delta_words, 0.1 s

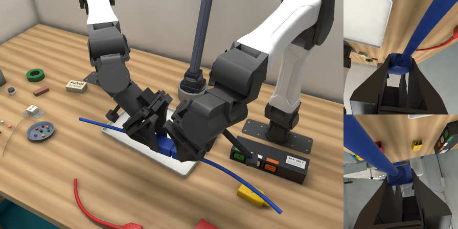R -32 523 484, 68 64 -35, 47 -3 88, 34. L 29 523 453, -58 76 30, -44 1 -90, 33. Camera 666, 0 67 74, 100 1 0

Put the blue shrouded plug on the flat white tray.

R left 2 up 7 near 3 ccw 1 tipleft 1 close 10 L left 2 up 6 near 4 tipnear 1 cw 1 close 10
